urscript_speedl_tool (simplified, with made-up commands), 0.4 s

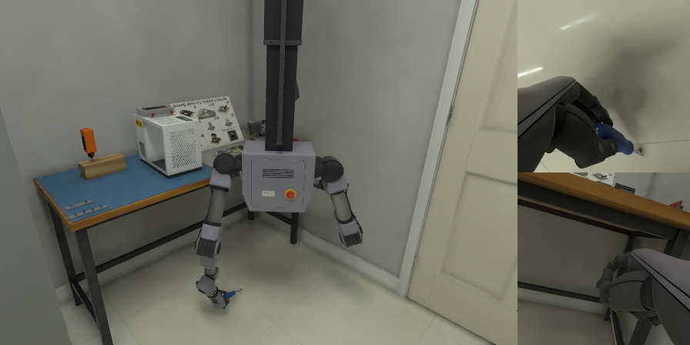R 245 800 1644, -59 79 16, -42 -47 78, 0, tips 33 78 95, 26 110 121, 5 40 64, -11 38 58, -27 36 55. L -171 1282 1332, 47 41 78, -1 -88 47, 18, tips 15 -28 124, 22 -59 126, 5 -63 125, -12 -43 56, -28 -40 51. Base. Camera 1353, 0 38 92, 100 -1 0

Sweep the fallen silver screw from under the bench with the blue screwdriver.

right: speedl(in_tool([0.000, 0.000, 0.000, 0.00, 0.00, 0.00]), a=5)
right: rq_move(255)
right: set_thumb([0.000, 0.000, 0.000])
right: set_index([0.000, 0.000, 0.000])
right: set_middle([0.000, 0.000, 0.000])
right: set_ring([0.000, 0.000, 0.000])
right: set_little([0.000, 0.000, 0.000])
left: speedl(in_tool([-0.006, 0.024, -0.011, 0.00, 0.02, -0.01]), a=5)
left: rq_move(246)
left: set_thumb([0.000, 0.000, 0.000])
left: set_index([0.000, 0.000, 0.000])
left: set_middle([0.000, 0.000, 0.000])
left: set_ring([0.000, 0.000, 0.000])
left: set_little([0.000, 0.000, 0.000])
set_base([0.000, 0.000, 0.000])
